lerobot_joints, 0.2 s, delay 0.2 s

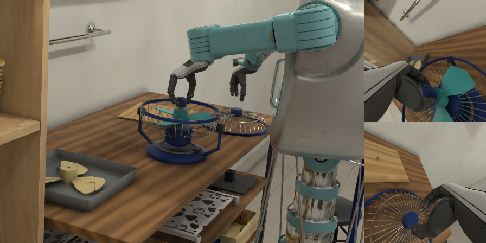R joints 59 89 -89 123 -152 71 -68, 356 -487 119, 0 0 -100, 57 -82 0, 60, tips 15 9 124, 21 84 125, 4 84 125. L joints 79 -12 -93 75 47 -113 131, 449 -61 178, 0 0 -100, -68 -74 0, 27, tips 14 -23 124, 21 -66 126, 4 -65 125. Torso joints 340. Base. Camera -67 1688 642, 27 -92 -28, -95 -30 9
{"right_j1.pos": 58.7, "right_j2.pos": 88.7, "right_j3.pos": -88.6, "right_j4.pos": 122.9, "right_j5.pos": -151.6, "right_j6.pos": 70.6, "right_j7.pos": -67.8, "right_grip.pos": 62, "right_thumb_x.pos": 15.2, "right_thumb_y.pos": 9.4, "right_thumb_z.pos": 124.2, "right_index_x.pos": 21.0, "right_index_y.pos": 84.1, "right_index_z.pos": 125.2, "right_middle_x.pos": 3.9, "right_middle_y.pos": 84.1, "right_middle_z.pos": 125.1, "left_j1.pos": 79.4, "left_j2.pos": -12.3, "left_j3.pos": -92.7, "left_j4.pos": 75.3, "left_j5.pos": 47.3, "left_j6.pos": -112.8, "left_j7.pos": 131.0, "left_grip.pos": 28, "left_thumb_x.pos": 14.5, "left_thumb_y.pos": -23.4, "left_thumb_z.pos": 124.5, "left_index_x.pos": 21.2, "left_index_y.pos": -65.6, "left_index_z.pos": 125.6, "left_middle_x.pos": 3.7, "left_middle_y.pos": -65.1, "left_middle_z.pos": 125.3, "t1.pos": 340.0, "forward.pos": 0.0, "left.pos": 0.0, "turn_left.pos": 0.0}

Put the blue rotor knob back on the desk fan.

{"right_j1.pos": 58.6, "right_j2.pos": 88.6, "right_j3.pos": -88.7, "right_j4.pos": 122.7, "right_j5.pos": -151.6, "right_j6.pos": 70.5, "right_j7.pos": -67.8, "right_grip.pos": 62, "right_thumb_x.pos": 15.3, "right_thumb_y.pos": 8.7, "right_thumb_z.pos": 124.2, "right_index_x.pos": 21.0, "right_index_y.pos": 84.3, "right_index_z.pos": 125.2, "right_middle_x.pos": 4.0, "right_middle_y.pos": 83.9, "right_middle_z.pos": 125.0, "left_j1.pos": 79.3, "left_j2.pos": -12.4, "left_j3.pos": -93.8, "left_j4.pos": 74.9, "left_j5.pos": 47.8, "left_j6.pos": -111.8, "left_j7.pos": 131.6, "left_grip.pos": 12, "left_thumb_x.pos": 16.2, "left_thumb_y.pos": -36.0, "left_thumb_z.pos": 121.9, "left_index_x.pos": 20.6, "left_index_y.pos": -57.2, "left_index_z.pos": 123.5, "left_middle_x.pos": 3.9, "left_middle_y.pos": -62.9, "left_middle_z.pos": 124.7, "t1.pos": 340.6, "forward.pos": 0.0, "left.pos": 0.0, "turn_left.pos": 0.0}
